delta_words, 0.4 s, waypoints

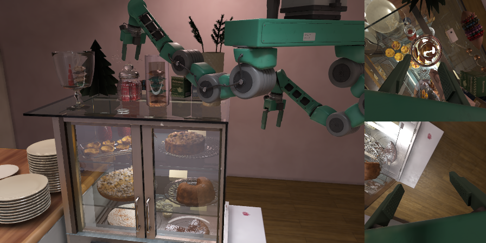R 457 452 1511, -8 100 2, 84 6 54, 104. L -255 112 1518, -23 92 32, 81 0 58, 59. Base. Camera 1081, 0 27 96, 100 0 0

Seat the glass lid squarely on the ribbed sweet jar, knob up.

R right 0 L right 20 up 35 near 45 tipright 1 open 21 B500500500
